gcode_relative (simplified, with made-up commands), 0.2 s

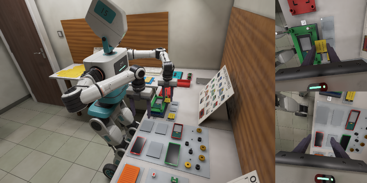R 375 -281 980, 0 0 -100, 100 0 0, 78. L 464 36 890, 1 0 -100, 100 0 1, 43. Base. Camera 632 -896 1516, -34 80 -50, 93 35 -9

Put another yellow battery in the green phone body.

T2 G91 G1 X-35.6 Y6.7 Z6.6 A0.0 B0.0 C0.0 S28.6
